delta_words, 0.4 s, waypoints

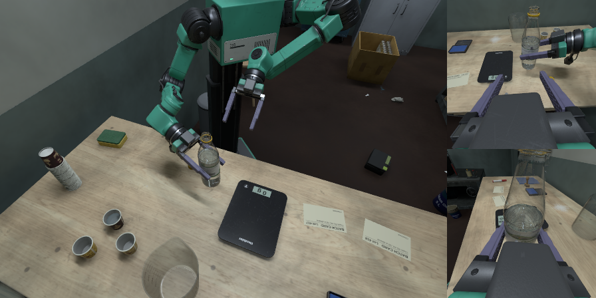R -22 554 420, 74 36 -57, -62 4 -78, 58. L 55 492 560, -33 53 -78, -93 -5 36, 80. Camera 681, 1 74 67, 100 -1 0

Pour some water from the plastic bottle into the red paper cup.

R right 31 down 34 away 22 tipnear 1 ccw 7 tipleft 2 close 4 L left 5 down 46 near 7 tipnear 7 cw 5
